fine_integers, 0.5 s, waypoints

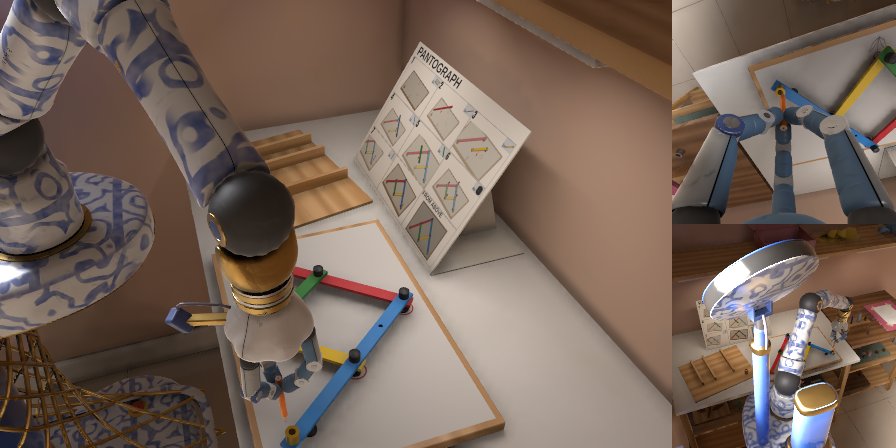R 356 -423 160, 2 5 -100, 72 69 5, 3, tips 0 -9 146, 7 4 146, -9 5 145. Base. Camera 304 -838 705, 23 76 -61, 95 -30 -2
35600,-42345,15992,12299,28866,804,263,0,-927,14566,727,386,14570,-941,455,14535,0,0,0

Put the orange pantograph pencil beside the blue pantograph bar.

36249,-42610,15266,12370,28966,236,0,0,-480,14298,41,136,14195,-268,19,14111,21,-9,1
